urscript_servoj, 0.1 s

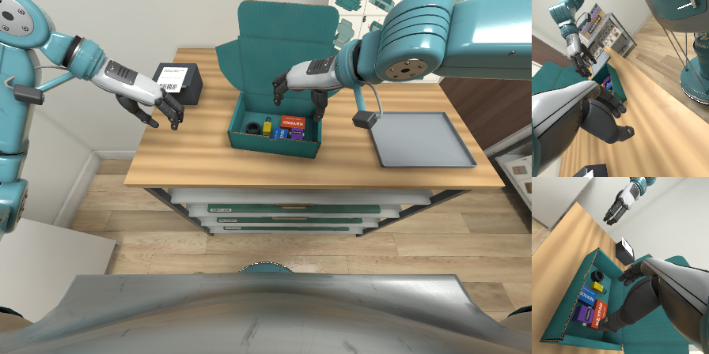R joints 115 45 -102 122 68 -43 21, 507 -73 132, 28 1 -96, 43 89 13, 82, tips 15 -1 125, 21 95 125, 4 95 126. L joints 57 45 -23 106 92 -98 -47, 479 232 114, 9 0 -100, 1 100 0, 29, tips 15 -25 125, 21 -69 125, 4 -69 125. Torso joints 218. Base. Head 0 62. Camera 171 0 432, 47 0 -88, 0 -100 0
servoj([2.0083, 0.7897, -1.7872, 2.1249, 1.1782, -0.7479, 0.3670]) # right
rq_move(38) # right
set_thumb([0.015, -0.001, 0.125]) # right
set_index([0.021, 0.095, 0.125]) # right
set_middle([0.004, 0.095, 0.126]) # right
servoj([0.9978, 0.7831, -0.3965, 1.8479, 1.6053, -1.7190, -0.8272]) # left
rq_move(177) # left
set_thumb([0.015, -0.025, 0.125]) # left
set_index([0.021, -0.069, 0.125]) # left
set_middle([0.004, -0.069, 0.125]) # left
set_torso([0.218])
set_base([0.000, 0.000, 0.0000])
set_head([-0.0013, 1.0818])

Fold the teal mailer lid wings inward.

servoj([1.8513, 0.7953, -1.6416, 2.1012, 1.1704, -0.8256, 0.2976]) # right
rq_move(39) # right
servoj([0.9910, 0.7846, -0.4226, 1.8214, 1.6039, -1.7024, -0.8459]) # left
rq_move(178) # left
set_thumb([0.016, -0.025, 0.125]) # left
set_index([0.021, -0.069, 0.126]) # left
set_middle([0.004, -0.069, 0.126]) # left
set_torso([0.239])
